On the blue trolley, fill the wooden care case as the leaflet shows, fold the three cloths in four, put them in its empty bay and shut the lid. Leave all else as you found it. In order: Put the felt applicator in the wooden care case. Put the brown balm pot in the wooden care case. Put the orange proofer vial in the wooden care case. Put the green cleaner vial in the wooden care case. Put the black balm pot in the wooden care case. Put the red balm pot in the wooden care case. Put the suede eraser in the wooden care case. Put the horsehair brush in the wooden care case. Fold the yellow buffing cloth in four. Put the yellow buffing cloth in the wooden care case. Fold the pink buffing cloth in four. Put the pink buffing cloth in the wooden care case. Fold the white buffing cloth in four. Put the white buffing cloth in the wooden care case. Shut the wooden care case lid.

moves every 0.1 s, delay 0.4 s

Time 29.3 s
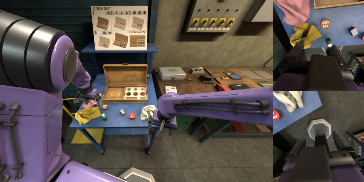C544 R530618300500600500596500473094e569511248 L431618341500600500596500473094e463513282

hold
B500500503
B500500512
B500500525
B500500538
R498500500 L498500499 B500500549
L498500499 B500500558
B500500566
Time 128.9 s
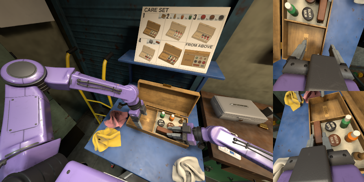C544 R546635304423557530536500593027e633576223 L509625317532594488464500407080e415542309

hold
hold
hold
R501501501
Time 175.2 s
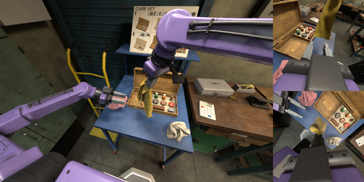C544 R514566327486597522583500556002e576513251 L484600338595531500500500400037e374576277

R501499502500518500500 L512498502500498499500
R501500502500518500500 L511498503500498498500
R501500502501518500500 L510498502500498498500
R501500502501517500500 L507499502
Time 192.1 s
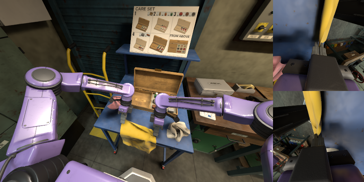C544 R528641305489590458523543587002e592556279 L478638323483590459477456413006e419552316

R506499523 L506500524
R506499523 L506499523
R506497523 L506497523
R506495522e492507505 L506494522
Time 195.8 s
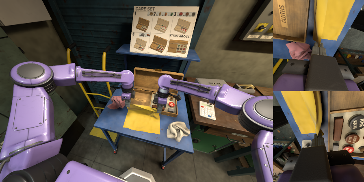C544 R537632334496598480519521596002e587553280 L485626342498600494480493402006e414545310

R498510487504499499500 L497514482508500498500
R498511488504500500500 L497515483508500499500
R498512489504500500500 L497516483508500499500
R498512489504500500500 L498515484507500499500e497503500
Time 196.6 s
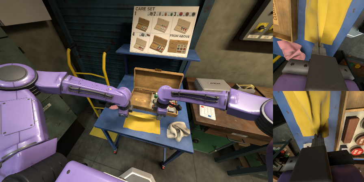C544 R536638326498600491517509598002e593550277 L483634329503599516483516403006e408544307

R499510493 L498515491503500499500
R499509495501500500500e502505501 L499513492503500499500
R499507496 L499510494
R500505497 L499507496
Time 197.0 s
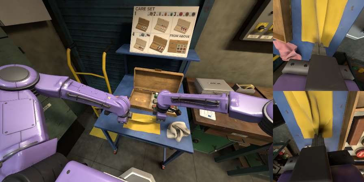C544 R535642322499600494517507598002e593550277 L483640325504597522483523404006e408545308

hold
hold
R500500500
L500500500
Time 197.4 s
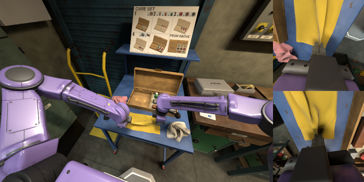C544 R535645321499600495517506598002e593551277 L482644322505597525484526405006e409546309

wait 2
R501498502
R501496503
R502495505
R502495505500500500528 L500499500500500500520
R502496504 L500498500
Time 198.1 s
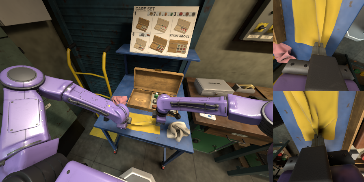C544 R535645320499600495517506598002e594551277 L482645322505597525484526405006e409547309

R501497502500500500540 L500497500500500500517
R500499501501500500529 L500496500
R500499500 L500496500
R500499500 L500496500
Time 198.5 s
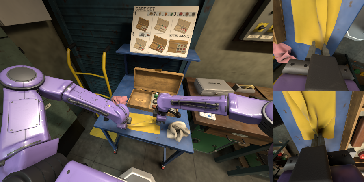C544 R536644322499600494517506598031e593551277 L482645322505597525484526405026e409547309

R500497499 L500495500
R500493499 L500492500500498501500
R501488498 L500488500498496501500
R502481498 L500481500497493501500e498492494
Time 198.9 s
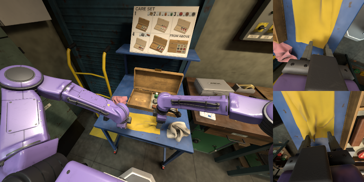C544 R536643322499600495517505598060e594550277 L482643322505597525484526405040e408546308

R503475497 L501476501495490500500
R503471497 L500472501495489501500
R503470497e506487490 L500471501494489501500
R503474497e505490492 L500475501495490501500
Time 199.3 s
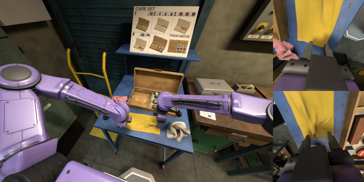C544 R536640322499600495517505598060e594548275 L482640322503597524487524404040e408544307

R502480497499500500500 L500480501496492501500
hold
L500494500499498500500
R500499500
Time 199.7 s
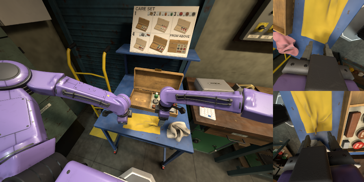C544 R537630321499600495517505598060e596544272 L482631323500598518499518402040e407539304

hold
L500500500
hold
R500502500500500500493
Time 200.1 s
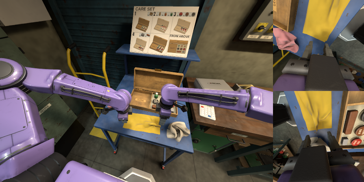C544 R537627320499600495517505598060e596543271 L482628323499599516503516401040e407538303

R500505501
R500510503499500500483
R500515505497500500500
R499520506497500500483
R499522507497500501500
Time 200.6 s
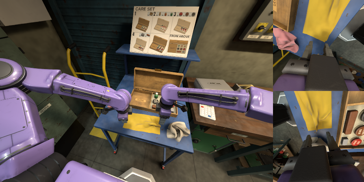C544 R537628321499600495517505598053e596543271 L482628323499599516503516401040e407538303

R499522506497500501495
R500520504
R500518502
R499517500e499512505
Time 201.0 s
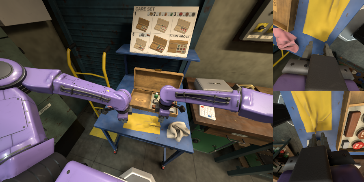C544 R537634322499600491517509598018e594547274 L482628323499599516503516401040e407538303

R499516500
R500516500
R500514500
R500511500
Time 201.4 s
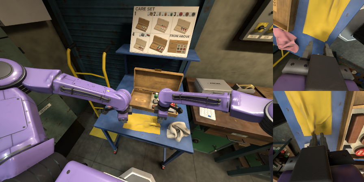C544 R537640323498599490517511598013e593551277 L482628323499599516503516401040e407538303

R500508499
R500504498502500500500
R499502496503500500506
R499500495503500499500
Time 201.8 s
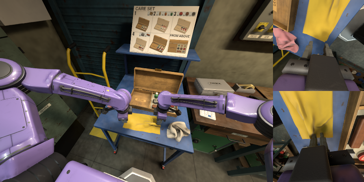C544 R537645323498599490517511598013e593553278 L482627323499599516503516401040e407538303

R499500494503500499511
R499500495
R500500495502500500507
R500500496
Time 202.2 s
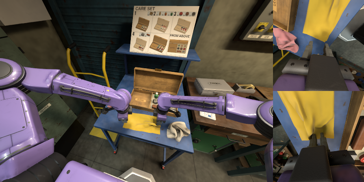C544 R537646322498600492517508598019e593553277 L482627323499599516503516401040e407538303

R500500496501500500505
hold
hold
hold
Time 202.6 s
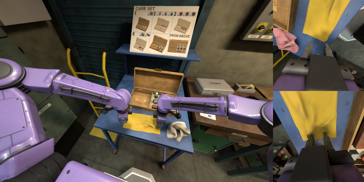C544 R537646321499600494517506598033e594551277 L482627323499599516503516401040e407538303

R500498500 L501500500500499500500
R500495500 L501500500500498500500
R500490500 L501500501500496500500
R500486500 L501500501500494500503
R501481499 L502500501500493500500
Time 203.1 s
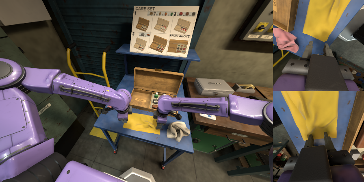C544 R536646320499600495517505598038e594551276 L482627323499599516503516401040e407538303

R501479499e506492493 L503500501500491500500
R503478498501500503500 L505500501499490500500
R505479498502501506500 L507501501498488499500
R507480497503502510500 L510502501497486498500e511499506
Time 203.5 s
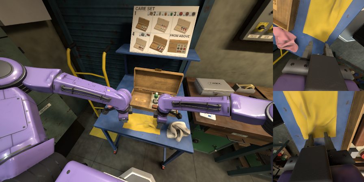C544 R536643320499600495517505598038e594549275 L482627323498599516508516402043e409537303

R509482496504503513500 L512503501497484497500
R510482496505503516500 L514503501496482496500
R510482496505503517500 L515504501496482496503
R510482496506503517500 L516504502496482496500
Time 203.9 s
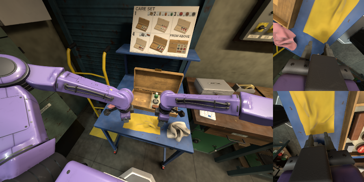C544 R537636320495600497518504598038e600547271 L484628323497599514520514403043e413535304

R510482495505504517500 L516504502496483496500
R510482495505504517500 L515504502496483496500
R510482495505504517500 L515504501496482496500e512502506
R510483496505503517500 L515505501496482497500e513502506
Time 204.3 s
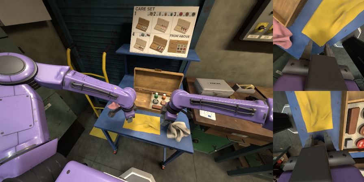C544 R541630318477597503521502598038e612549261 L489629324498600509540509409046e417535306

R509484496505502516500 L515505501497481498500e515501505
R508486497505502516500 L515507501498480499500
R507487497505501515500 L515508501498479499500
R506488497504501515500 L515509501499479500500
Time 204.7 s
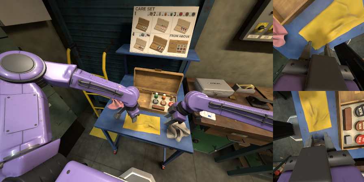C544 R544624317459591510525500597038e622555249 L494631324501600504558503419046e422535308

R506488497504501515500 L515509501499479500500
R506488498504501515500 L515509501499479500500
R506488497504501515500 L515509501499478500500
R506487497504501514500 L515509501499478501500e523499502
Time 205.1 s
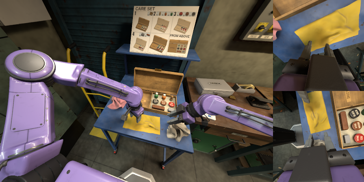C544 R547619316443581516527499596038e628561239 L499633325502600502576500435046e429534309

R506488497504501514500 L515509501499479501500e523500502
R505488497504501513500 L514508501499480500500e521501501
R505490498503501512500 L512507500500483500500e518500500
R504492498502500509500 L509505500500487500500
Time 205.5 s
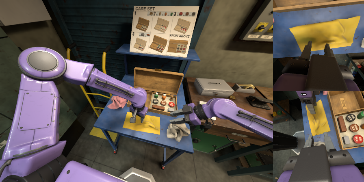C544 R549614315430569521528499596038e631566232 L504636325501600501590499456046e437533310

R503494499502500507500 L506503500500491500500
hold
L501501500
hold
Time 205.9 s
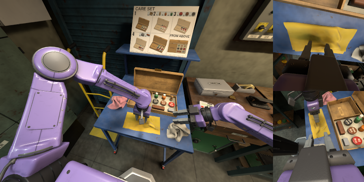C544 R550611314421557524529500596038e632570226 L509639325500600500597500477046e444533310

hold
L500502500
L500505501
L500510501
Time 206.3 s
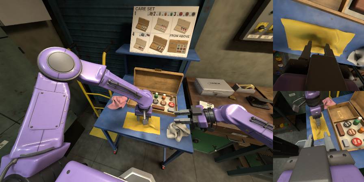C544 R551610314419553525529500596038e632571225 L510639325500600500598500483046e445533310

L500514501
L500516501
L500516501
L500513501
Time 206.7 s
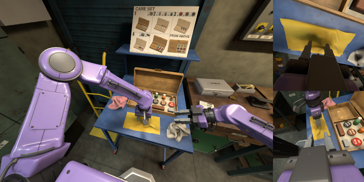C544 R551610314419553525529500596038e632571225 L510641326500600500598500483046e446534310

L500510501
hold
hold
hold
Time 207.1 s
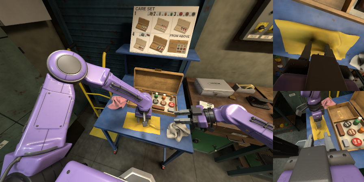C544 R551610314419553525529500596038e632571225 L510646326500600500598500482046e448536312

L500504501500500500494
hold
hold
hold
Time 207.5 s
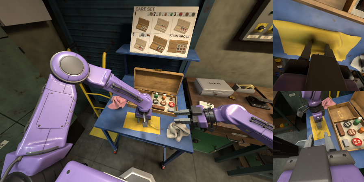C544 R551610314419553525529500596038e632571226 L510647326500600500598500482046e449537312

L499504500500500500494
hold
L499504500500500500495
hold
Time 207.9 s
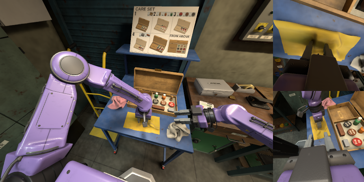C544 R551610314419553525529500596038e632571226 L510647327500600500598500482040e449537312

L499503500499500500493
hold
L500503500500499500495
hold
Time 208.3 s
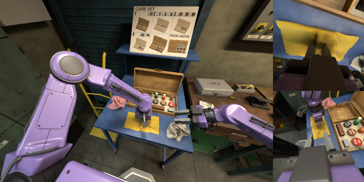C544 R551610314419553525529500596038e632571225 L510647326500600501598500482030e449536312

L500503500500500500494
hold
L499503500500500500495
hold
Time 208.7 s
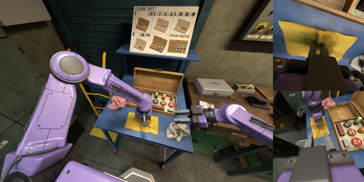C544 R551610314419553525529500596038e632571225 L510647326500600500599500483018e449536312

L499503500500500500495
L499503500499500500495
L499503500499500500495
L499503500500500500495
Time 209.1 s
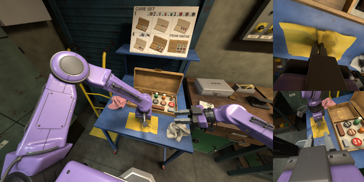C544 R551610314419553525529500596038e632571225 L510647326500600500599500483010e449536312

hold
hold
hold
L500499500
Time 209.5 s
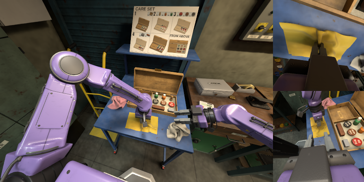C544 R551610314419553525529500596038e632571225 L510647326500600500598500483009e448537312

L500495500e496500500
L500488500
L500480500
L500476500
L499475500
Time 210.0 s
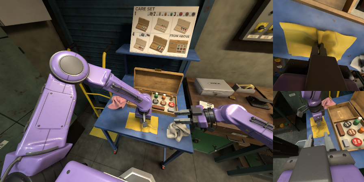C544 R551610314419553525529500596038e632571225 L510646326500600500598500483009e448536312

L500475500
L500475500
L500475500e491492495
L500475499e491493495
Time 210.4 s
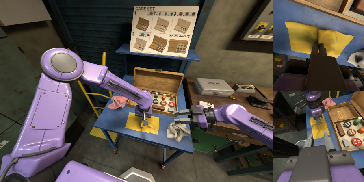C544 R551609314419553525529500596038e632571225 L510639326501600501598500483009e445533310

L499476500
L500476500
L500475500
L500475500
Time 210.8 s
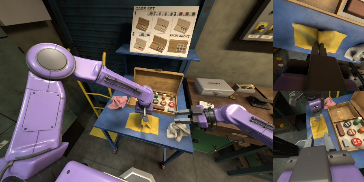C544 R551610314419553525529500596038e632571225 L510631326500600500598500483009e442530307

L500475500
L500475500
L500475500e493494494
L500476500e494495495
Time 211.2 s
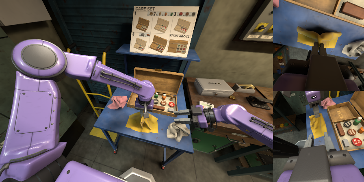C544 R551610314419553525529500596038e632571225 L510622326500600500598500483009e440527305

L500480500e495496496
L500485500
L500491500
hold
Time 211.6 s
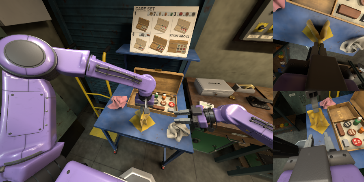C544 R551610314419553525529500596038e632571225 L510614326500600500598500483009e437524302

hold
hold
hold
hold
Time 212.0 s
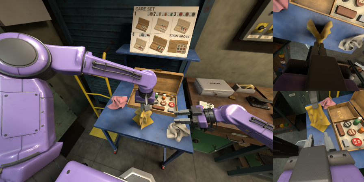C544 R551610314419553525529500596038e632571225 L510610326500600500598500483009e436523301

hold
L499495500
L499490500501500500500
L499482501502500500500
L499476501504500500500
L498472501504500499500
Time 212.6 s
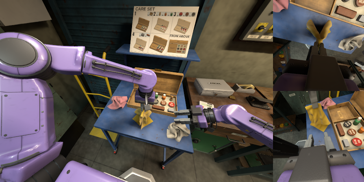C544 R551610314419553525529500596038e632571225 L510610326500600500598500483009e436523301

L498471501504500499500e491492488
L498471501504500499500e491493489
L498470502505500500500e493493489
L499470502505500500500
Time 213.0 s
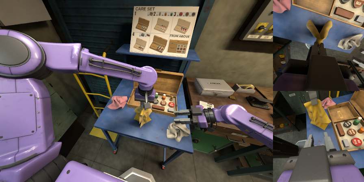C544 R551610314419553525529500596038e632571225 L510604327500600503598500483009e435520297

L499470502505500499500
L499470502504500499500
L498470502504500499500
L498470502504500500500
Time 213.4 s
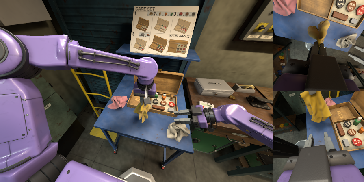C544 R551610314419553525529500596038e632571225 L509594327502600508598500483009e432518294

L498470502504500500500
L499470501505500499500e495495490
L498471501505500499500e494496491
L498470502505500499500e493499496
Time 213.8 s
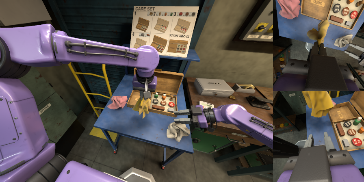C544 R551610314419553525529500596038e632571225 L509584328503599513599500483009e430515289

L498470502504500499500e494501499
L498470502504500499500e495501499
L498472502504500500500e495501500
L498476501504500500500e496501501
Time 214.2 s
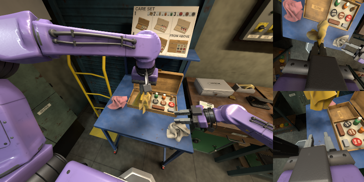C544 R551610314419553525529500596038e632571225 L508574328503598519599500483009e428513286

L499481501e497502503
L499489501
hold
hold
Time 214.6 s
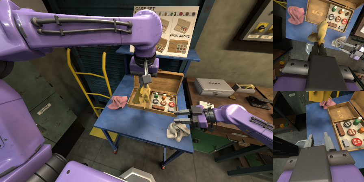C544 R551610314419553525529500596038e632570225 L507564329504597524599500483009e427514286

hold
hold
hold
R498499501 L500500500500499500500
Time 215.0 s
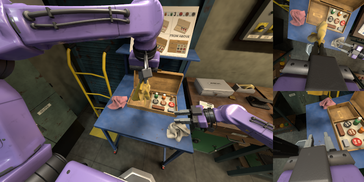C544 R551610314419553525529500596038e632571225 L507560329504597525598500483009e426514287

R497499502 L500500501500497500500
R494497503500501501500 L500500501500493500500
R492496505501501502500 L499501502500490500500
R489495506501501503500 L499502503501487500500e505499499
